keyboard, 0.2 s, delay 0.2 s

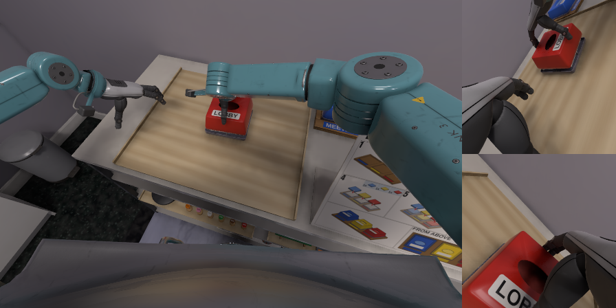R -6 473 468, 3 100 4, 24 -5 97, 96, tips 15 -22 117, 21 115 119, 4 115 121. L -275 443 404, 0 100 0, -74 0 -68, 96, tips 15 28 114, 21 -122 114, 4 -122 115. Base. Camera 566, 0 86 51, 100 0 0

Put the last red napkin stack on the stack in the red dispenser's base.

R> a3 f2 s1 k1
